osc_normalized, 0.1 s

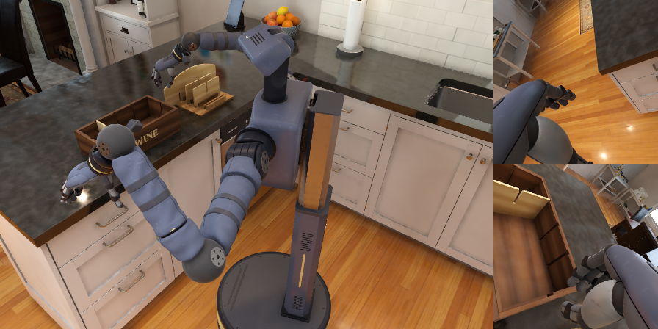R 584 -294 1109, 15 -5 -99, 90 41 11, 21, tips 15 29 125, 21 64 125, 4 65 126, -12 65 122, -27 67 109. L 368 488 1218, 0 0 -100, -100 0 0, 96, tips 15 12 123, 21 -106 124, 4 -106 125, -13 -107 122, -28 -104 102. Base. Camera -163 1043 1860, 22 -76 -62, -96 -28 1

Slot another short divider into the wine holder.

[-0.051, -0.118, -0.006, 0.015, -0.009, -0.109, 0.57, 0.000, 0.000, 0.000, 0.000, 0.000, 0.000, 0.000, 0.000, 0.000, 0.000, 0.000, 0.000, 0.000, 0.000, 0.000, 0.000, 0.000, 0.000, 0.000, 0.000, 0.000, -1.00, 0.000, 0.000, 0.000, 0.000, 0.000, 0.000, 0.000, 0.000, 0.000, 0.000, 0.000, 0.000, 0.000, 0.000, 0.000, 0.000, 0.000, 0.000]
